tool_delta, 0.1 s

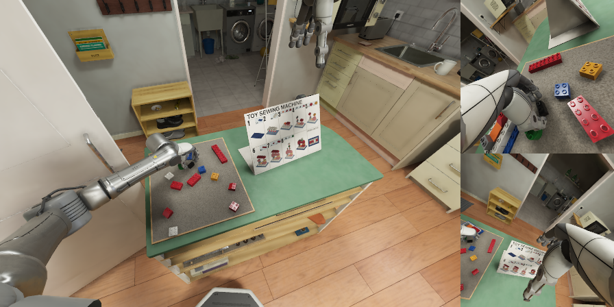R 168 146 442, 0 100 0, -11 0 99, 104, tips 9 -10 133, 25 112 135, 6 113 135, -11 113 131. L -198 700 570, 0 100 0, -58 0 -82, 43, tips 14 -21 134, 26 -80 135, 6 -81 135, -11 -44 71. Base. Camera 736, 0 74 67, 100 0 0

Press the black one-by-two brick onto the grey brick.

R500500500m500500500 L500499505500500500481t502489500i500511500m501511500r500500499 B500500500
